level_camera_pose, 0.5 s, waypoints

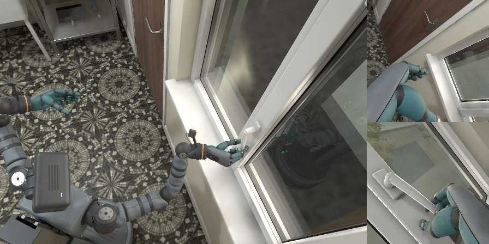R 291 932 410, 86 6 51, 50 -27 -82, 7, tips 15 32 125, 15 66 126, 6 43 72, -10 40 66, -21 39 59. L -359 921 556, 96 22 -17, -7 -40 -91, 96, tips 15 12 123, 21 -106 124, 4 -106 125, -13 -107 122, -28 -104 102. Camera 2147, 7 88 47, 100 -8 0
R573733353586506551550473418007t500500500i500500500m500500500r500500500l500500500 L410730389596522483493460409096t500500500i500500500m500500500r500500500l500500500

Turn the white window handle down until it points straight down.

R570733363584504554554485417000t500501500i506470489m500501504 L410730390596522483493459409096
